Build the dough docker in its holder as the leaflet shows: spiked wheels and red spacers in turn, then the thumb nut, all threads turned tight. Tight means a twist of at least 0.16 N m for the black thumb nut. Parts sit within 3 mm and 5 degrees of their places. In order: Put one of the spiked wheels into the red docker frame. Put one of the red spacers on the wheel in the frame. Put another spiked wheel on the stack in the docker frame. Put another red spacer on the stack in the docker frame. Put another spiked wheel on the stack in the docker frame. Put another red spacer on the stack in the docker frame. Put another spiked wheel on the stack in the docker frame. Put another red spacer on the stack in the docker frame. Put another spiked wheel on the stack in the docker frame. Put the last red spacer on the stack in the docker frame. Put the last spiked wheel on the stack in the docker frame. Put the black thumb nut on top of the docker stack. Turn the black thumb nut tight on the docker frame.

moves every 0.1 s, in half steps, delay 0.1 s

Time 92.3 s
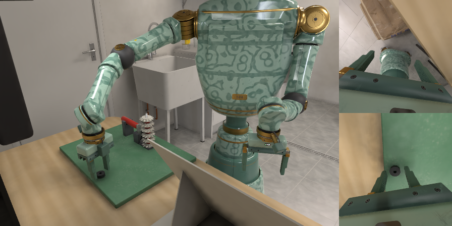C524 R434631421500600500555500584047e453546483 L572633422501600499403501522110e617595477

R501504502
hold
R501496502
R502480506
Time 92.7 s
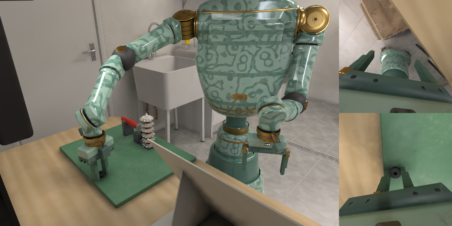C524 R434632421500600500555500584029e453546483 L572633422501600499403501522110e617595477

R505458509500496500500e475466519
R519436525500480500500
R533424542502462499500
R542424556502436499500
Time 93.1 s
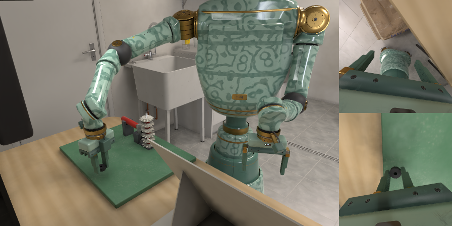C524 R436624423499600499550501587029e447540488 L572633422501600499403501522110e617595477

R546432561501416497500
R545444559501408497500
R544450557504408499500
R544452555502408499500
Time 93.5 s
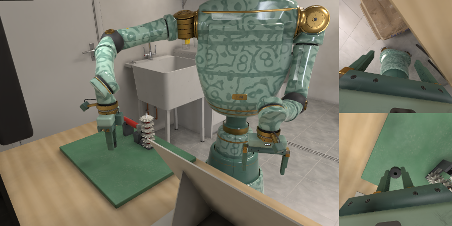C524 R446609437499600499488501599029e438531506 L572633422501600499403501522110e617595477

R541454554502406499500
R541454554502406499500
R544454557502406499500
R547454560502406499500
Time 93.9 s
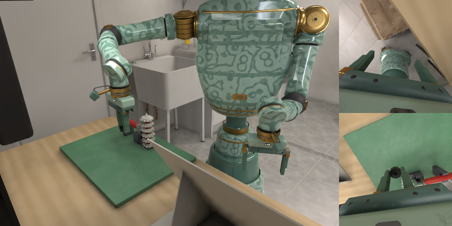C524 R454601447499600499434500575029e436529514 L572633422501600499403501522110e617595477

R551456565504410499500
R555462570502422499500
R556470572502438499500
R544482557502464499500
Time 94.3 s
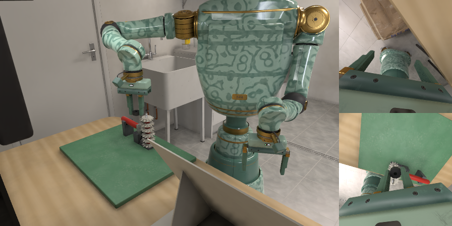C524 R465592460499600499402500521029e435526525 L572633422501600499403501522110e617595477

R530494539
R515500518
hold
hold
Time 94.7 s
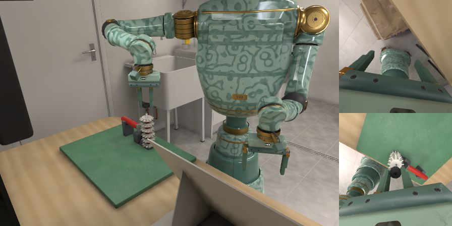C524 R472590469499600499400499506029e435524530 L572633422501600499403501522110e617595477

hold
R500506500
R497514499
R497520499
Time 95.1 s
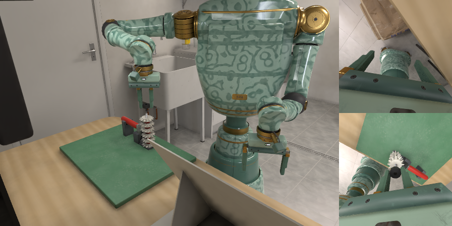C524 R472591469500600500400500506029e435525530 L572633422501600499403501522110e617595477

R498522501
R501520502
R501518502
R503518501
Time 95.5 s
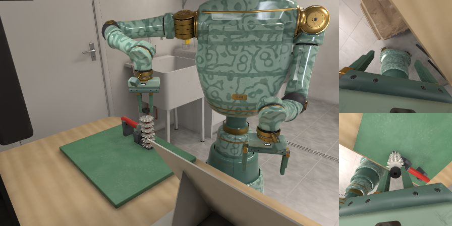C524 R472595469500600500400500506029e435526529 L572633422501600499403501522110e617595477

R500516500
R500510500
hold
hold
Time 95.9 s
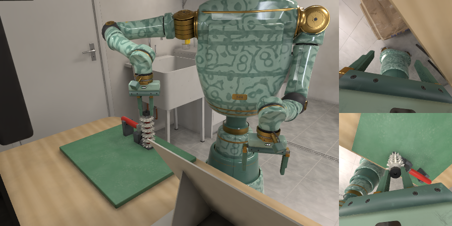C524 R472598469500600500400500506029e435526528 L572633422501600499403501522110e617595477

R500502500500544500500
R500502500500588500500e499494496
R500500500500608500500
R500500500500610500500
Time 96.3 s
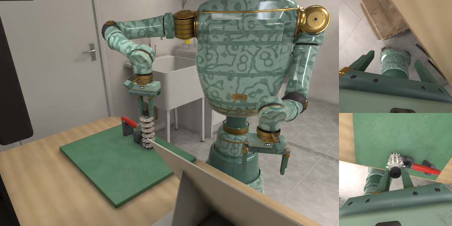C524 R472598469500600500411500545029e435526528 L572633422501600499403501522110e617595477

R501500502498608501500
R501500502498608501500
R501500502500608500500
R500502500499608498500
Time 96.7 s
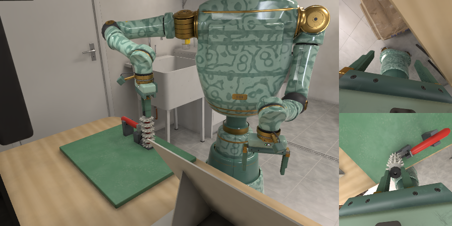C524 R472598469500600499471500596029e435526528 L572633422501600499403501522110e617595477

R499502503499610498500
R499500503500610500500
R499502503500608500500
R499502503500608500500
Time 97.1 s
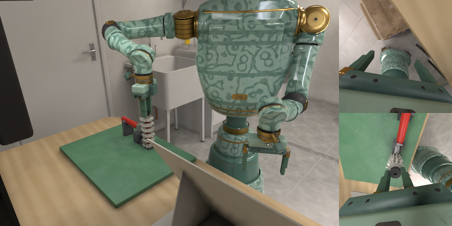C524 R472598469500600499557501582029e435526528 L572633422501600499403501522110e617594477

R499502503500608500500
R499502503500608500500
R499502503500608500500
R499502503500608500500e497492499
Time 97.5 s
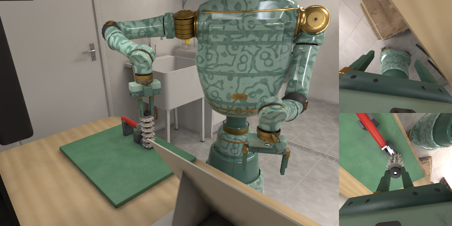C524 R472598469500600499597500526029e435526528 L572633422501600499403501522110e617594477

R499502503500608500500
R499502503500610500500
R499502503500608500500
R501502502500608500500
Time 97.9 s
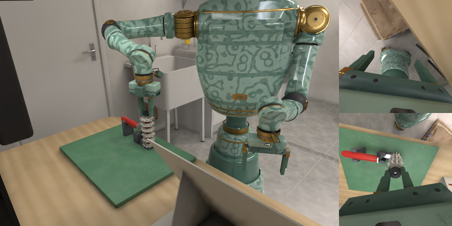C524 R472598469500600499586500448029e435525528 L572633422501600499403501522110e617594477

R501502502500608500500
R501502502500610500500
R501500502500608500500
R501502502500600500510
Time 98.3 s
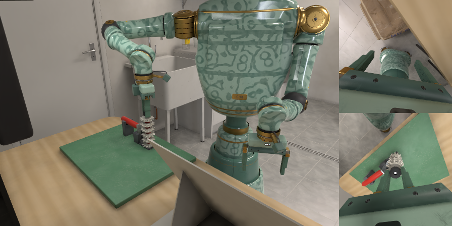C524 R472598469500600500522500402029e435525528 L572633422501600499403501522110e617594477

R501500502500564500500
R500500500500524500500
hold
R500500500500492500500
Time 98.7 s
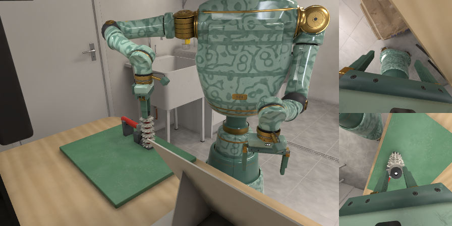C524 R471598469500600500484500401039e435526528 L572633422501600499403501522110e617595477

R501498502500454500500
R503498501500412500500
R502498499500392500500
R500500500500390500500
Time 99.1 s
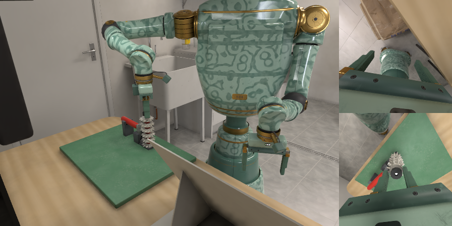C524 R472598469500600500527500404039e435526528 L572633422501600499403501522110e617594477

R500500500503390501500
R500500500501388502500
R500498500500388500500
R501500502502390499500e499492496
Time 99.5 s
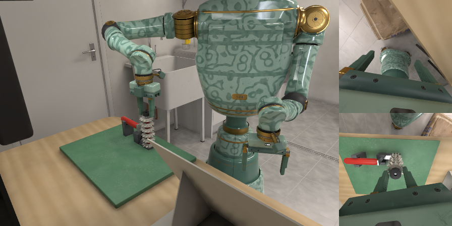C524 R472598469500600499589500454039e435526528 L572633422501600499403501522110e617594477

R500500500502390499500
R500498500500388500500
R501498502500390500500
R501498502501390502500
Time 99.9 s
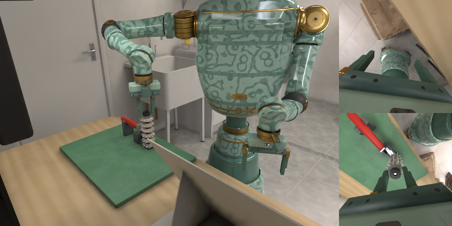C524 R472598469500600500594500534039e435525528 L572633422501600499403501522110e617594477

R500500500501390502500
R502500499500388500500
R500500500500388500500
R500498500500388500500
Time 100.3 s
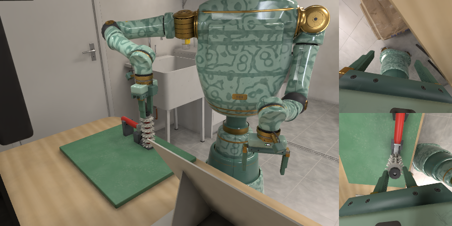C524 R472598469500600500539500592039e435526528 L572633422501600499403501522110e617594477

R501500502500390500500
R501500502500390500500
R500498500501390502500
R500500500501388502500
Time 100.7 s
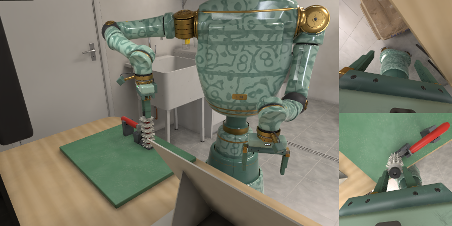C524 R472598469500600500460500591039e435526528 L572633422501600499403501522110e617594477

R500500500500388500500
R500498500500390500500
R501498502500390500500
R501500502500388500500
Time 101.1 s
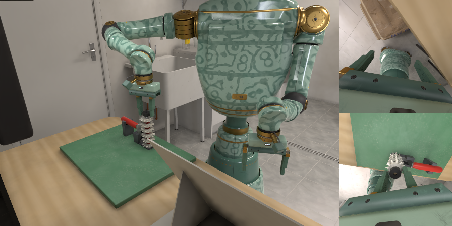C524 R472598469500600499405500533039e435526528 L572633422501600499403501522110e617594477

R500500500502388499500e499494496
R500500500501390502500
R502498499500390500500
R503500501500396500500
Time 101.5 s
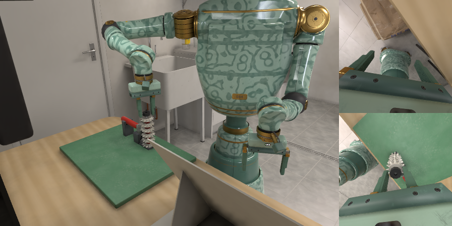C524 R472598469500600500417500444039e435526528 L572633422501600499403501522110e617594477

R500498500500434500500
hold
hold
hold
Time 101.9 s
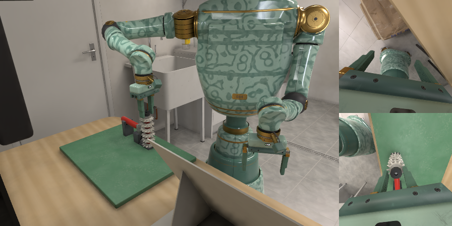C524 R472598469500600500437500422039e435526528 L572633422501600499403501522110e617594477

R498500501500500500495
R497500499500500500485
hold
hold
hold
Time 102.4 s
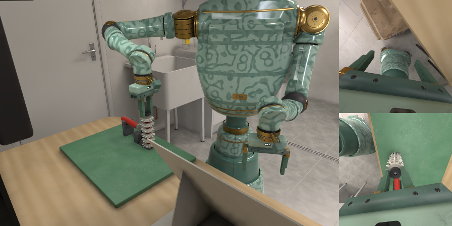C524 R471598469500600500437500422029e435526528 L572633422501600499403501522110e617594477

R500498500500508500494
R500498500500546500500
R500498500498588501500
R500500500498608501500
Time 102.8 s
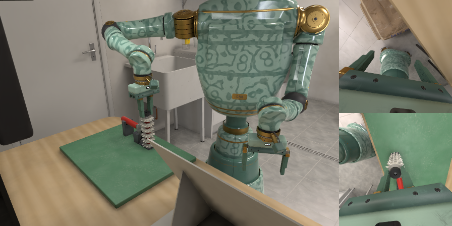C524 R471598469500600500415500447029e435526528 L572633422501600499403501522110e617594477

R500500500498610501500
R500500500501612502500
R500500500501612502500
R500500500498612501500
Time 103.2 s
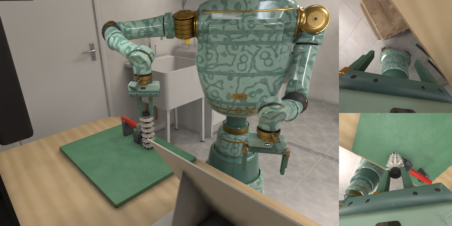C524 R471598469500600500401500517029e435526528 L572633422501600499403501522110e617594477

R498500501498612501500
R498500501500612500500
R498500501500612500500
R500500500501612502500e497494497
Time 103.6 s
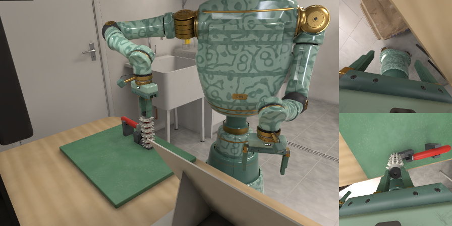C524 R471598468500600500446500584029e435526528 L572633422501600499403501522110e617594477

R501500502500612500500
R499500503500612500500
R499500503500612500500
R499500503498612501500
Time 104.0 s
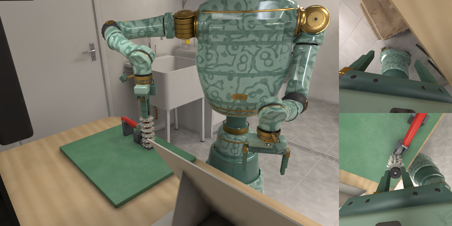C524 R471598468500600500525500597029e435526528 L572633422501600499403501522110e617594477

R499500503498614501500
R499500503500612500500
R499500503500612500500
R499500503500612500500
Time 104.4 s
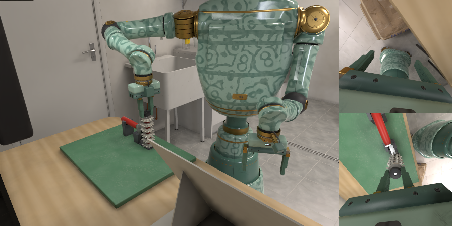C524 R471598468500600500588500547029e435526528 L572633422501600499403501522110e617594477

R499500503500612500500
R499500503500612500500
R499500503498612501500
R499500503498614501500e499492498
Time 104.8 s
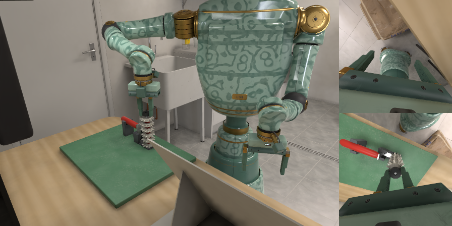C524 R471598468500600500594500466029e435526528 L572633422501600499403501522110e617594477

R499500503500612500500
R498500501500612500500
R498500501500606500510
R501500502500566500500
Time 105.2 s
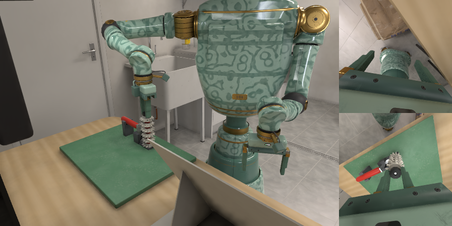C524 R471599468500600500539500408030e435525528 L572633422501600499403501522110e617595477

R501500502498524501500
hold
R500498500500492500500
R500498500500452500500
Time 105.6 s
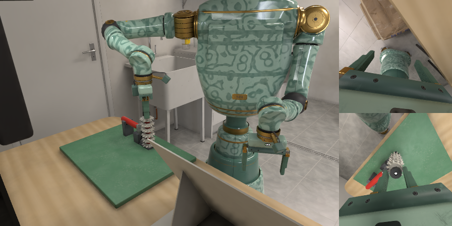C524 R471599469500600499520499402039e435525528 L572633422501600499403501522110e617595477

R500498500500412500500
R501500502501392502500
R501500502503388501500
R502500499502388499500
